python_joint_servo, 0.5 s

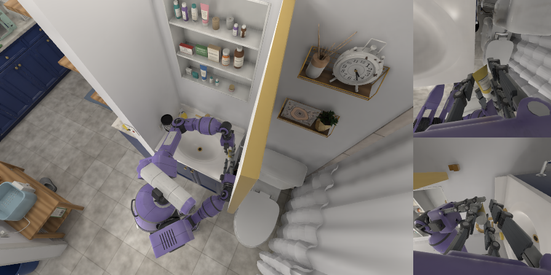R joints 26 -9 -9 111 -124 56 54, 527 174 1026, 46 89 -5, -31 10 -95, 23. L joints 54 69 -20 103 -87 91 99, 545 240 1032, 4 -37 -93, 87 -45 21, 38. Torso joints 486. Camera 291 -248 2448, 8 42 -90, 95 -30 -6
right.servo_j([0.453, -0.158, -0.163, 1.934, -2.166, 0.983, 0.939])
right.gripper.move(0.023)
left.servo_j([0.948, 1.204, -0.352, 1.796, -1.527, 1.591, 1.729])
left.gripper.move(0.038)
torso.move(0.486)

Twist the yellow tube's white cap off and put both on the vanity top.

right.servo_j([0.434, -0.160, -0.173, 1.931, -2.160, 0.968, 1.427])
right.gripper.move(0.012)
left.servo_j([0.948, 1.202, -0.357, 1.798, -1.534, 1.587, 1.816])
left.gripper.move(0.012)
